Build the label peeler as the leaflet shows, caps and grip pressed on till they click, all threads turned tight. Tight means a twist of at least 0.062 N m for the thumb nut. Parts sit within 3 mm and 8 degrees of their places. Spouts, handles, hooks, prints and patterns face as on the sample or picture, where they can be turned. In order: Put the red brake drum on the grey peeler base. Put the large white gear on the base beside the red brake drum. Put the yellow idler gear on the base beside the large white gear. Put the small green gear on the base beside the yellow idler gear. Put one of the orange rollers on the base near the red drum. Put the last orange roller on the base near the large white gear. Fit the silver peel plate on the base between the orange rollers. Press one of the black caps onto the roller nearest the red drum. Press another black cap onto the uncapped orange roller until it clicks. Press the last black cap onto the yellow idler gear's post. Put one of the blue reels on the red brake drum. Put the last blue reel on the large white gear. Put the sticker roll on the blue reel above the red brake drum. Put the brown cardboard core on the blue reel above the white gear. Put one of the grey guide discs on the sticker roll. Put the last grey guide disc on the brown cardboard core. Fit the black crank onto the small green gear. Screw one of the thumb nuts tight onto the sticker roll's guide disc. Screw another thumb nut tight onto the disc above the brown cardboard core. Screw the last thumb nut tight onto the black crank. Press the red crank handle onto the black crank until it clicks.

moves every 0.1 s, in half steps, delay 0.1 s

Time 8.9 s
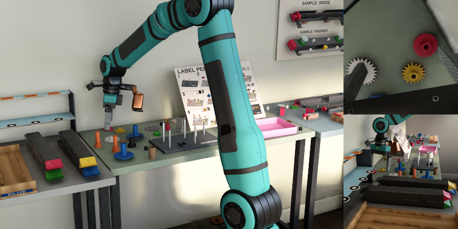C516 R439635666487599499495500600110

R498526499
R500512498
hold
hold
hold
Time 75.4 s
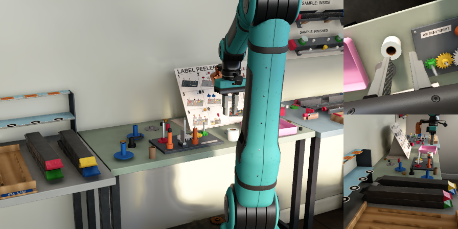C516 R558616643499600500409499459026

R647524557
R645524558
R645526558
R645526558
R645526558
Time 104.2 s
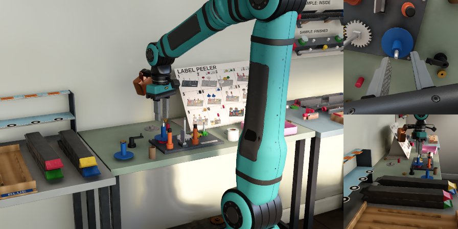C516 R490615630500600500436500423030

R405500403
R402516399
R402522401
R413524409499502502500
R424524420
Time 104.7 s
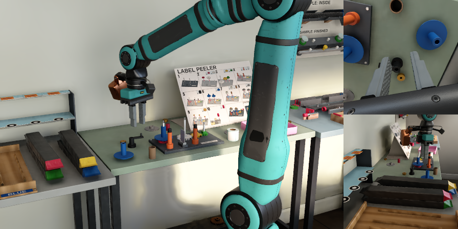C516 R469618610501600501435501424030

R446522442
R465518461
R485512481
hold
hold
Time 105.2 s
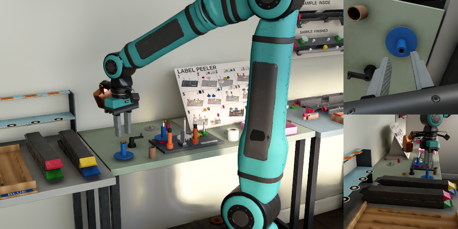C516 R461621601500600500435500424030

hold
R501510498
R501524498
R501546498
R501556498
R501552498
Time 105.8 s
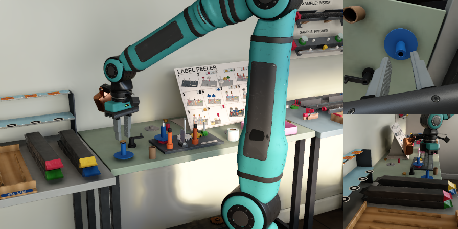C516 R461627601500600500435500424030

R501536498
R502518500
hold
R502500500
hold
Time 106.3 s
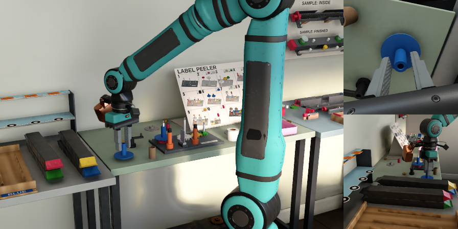C516 R461634601500600500435500424030

hold
R501498498500500500470
hold
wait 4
R502488500
R502474500
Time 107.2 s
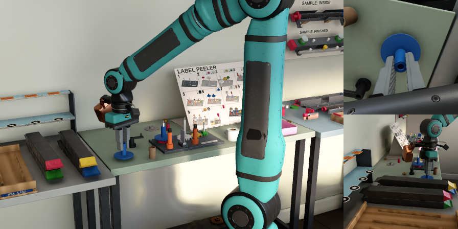C516 R461633601500600500435500424016

R508448506
R520420515
R544404534
R573406558
R598426576
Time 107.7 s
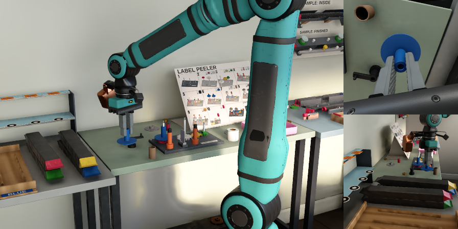C516 R466620605500600500435500424016

R612446589
R619462593501500498500
R619468595
R621472595
R619474595
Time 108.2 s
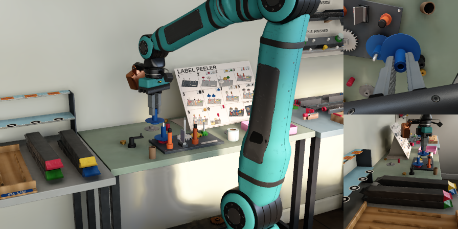C516 R492608627499600499435499424016

R614480590
R603490581
R580502562
R552514540
R526518520
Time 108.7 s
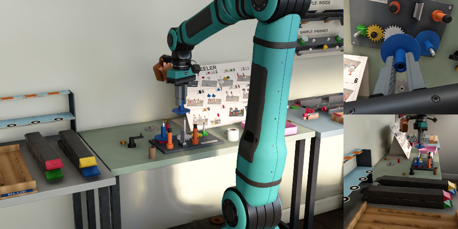C516 R512607642499600500435499424016

hold
hold
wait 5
R500498500
hold
hold
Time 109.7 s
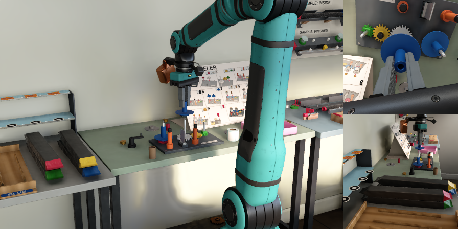C516 R514609644500600500435500424016

hold
R501506498
R501514498
R501524498
R500528498
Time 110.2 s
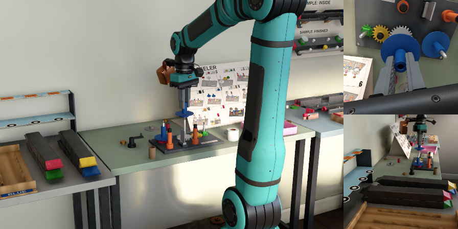C516 R514611644500600500435500424016

R500542498
R500556498
R501568498
R500570498
R502554500
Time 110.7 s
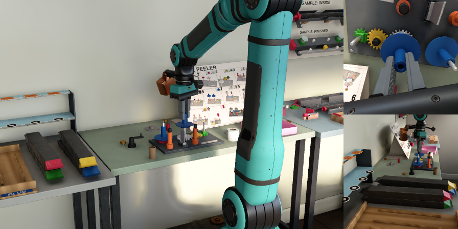C516 R514624644500600500435500424016

R500536500
R500516500
hold
hold
R500504498
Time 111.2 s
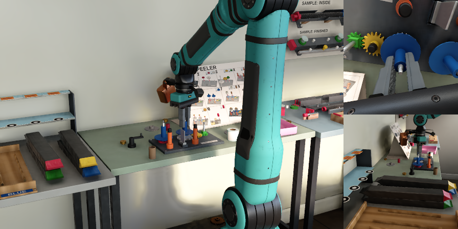C516 R514629644500600500435500424016

hold
hold
R500500500
R500504500
hold
hold
